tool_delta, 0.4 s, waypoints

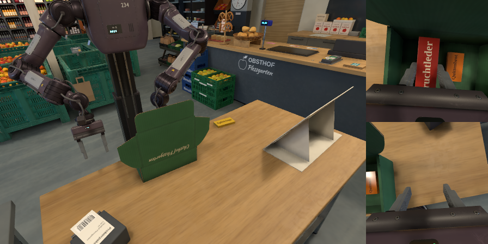R -372 497 600, 18 93 -33, -88 0 -48, 69. L -82 554 724, 18 93 -32, -88 1 -48, 44. Base. Camera 1427, -2 53 85, 100 5 0

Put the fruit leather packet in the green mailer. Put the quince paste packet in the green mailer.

R500500499501500498500 L483501548500500500485 B500499500
